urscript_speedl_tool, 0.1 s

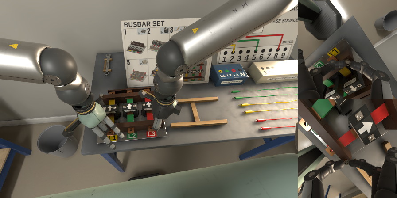R 49 525 253, -1 100 0, 45 1 89, 9, tips 0 -16 129, 23 99 132, 0 11 130, -23 102 130. L -189 525 226, 0 100 0, -79 0 62, 9, tips 0 15 129, 23 -103 129, 0 -11 131, -23 -103 129. Base. Head -9 56. Camera 593, 0 83 56, 100 0 0

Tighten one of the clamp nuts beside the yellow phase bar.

speedl(in_tool([-0.001, -0.004, 0.007, 0.00, 0.01, 1.83]), a=5) # right
rq_move(255) # right
set_thumb([0.000, 0.009, -0.004]) # right
set_index([0.000, -0.027, 0.026]) # right
set_middle([0.000, -0.012, -0.008]) # right
set_ring([0.000, 0.000, 0.000]) # right
speedl(in_tool([0.006, 0.002, -0.001, 0.00, 0.00, 1.85]), a=5) # left
rq_move(255) # left
set_thumb([0.000, -0.037, -0.019]) # left
set_index([0.000, 0.048, 0.037]) # left
set_middle([0.000, 0.047, -0.027]) # left
set_ring([0.000, 0.048, 0.037]) # left
set_base([0.000, 0.000, 0.00])
set_head([0.00, 0.00])
